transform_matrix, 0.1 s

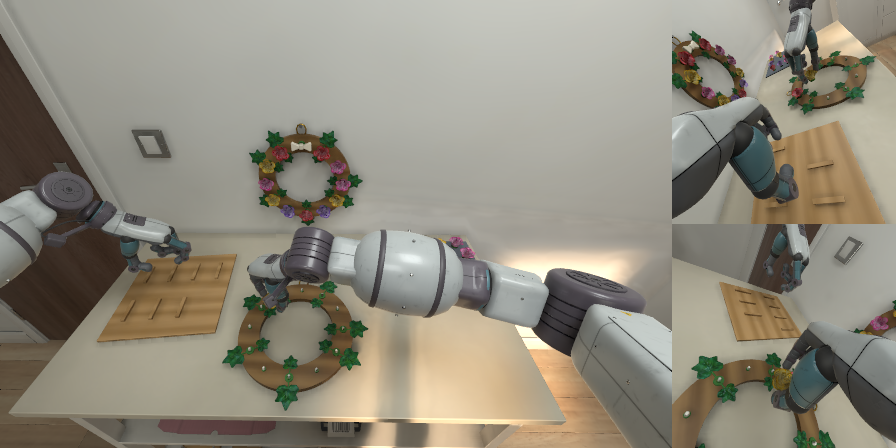R 626 159 99, 4 6 -100, 65 76 7, 26, tips 21 25 154, 22 90 155, 9 54 90. L 693 439 143, 0 0 -100, -35 94 0, 31, tips 24 -23 135, 24 -93 136, 8 -55 93. Base. Head 0 38. Camera 194 -1 670, 79 0 -62, 0 -100 0
right matrix: -0.762 0.646 0.042 0.626 0.647 0.760 0.058 0.159 0.006 0.071 -0.997 0.099; gripper: 0.026; thumb: 0.021 0.025 0.154; index: 0.022 0.090 0.155; middle: 0.009 0.054 0.090
left matrix: -0.938 -0.346 -0.001 0.693 -0.346 0.938 0.003 0.439 -0.001 0.003 -1.000 0.143; gripper: 0.031; thumb: 0.024 -0.023 0.135; index: 0.024 -0.093 0.136; middle: 0.008 -0.055 0.093
base: 0.000 0.000 0.000
head: 0.000 0.665

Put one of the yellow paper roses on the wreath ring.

right matrix: -0.766 0.642 0.044 0.650 0.643 0.763 0.059 0.199 0.004 0.073 -0.997 0.090; gripper: 0.025; thumb: 0.021 0.026 0.154; index: 0.022 0.089 0.155; middle: 0.009 0.054 0.091
left matrix: -0.938 -0.346 -0.001 0.694 -0.346 0.938 0.001 0.439 0.000 0.002 -1.000 0.142; gripper: 0.030
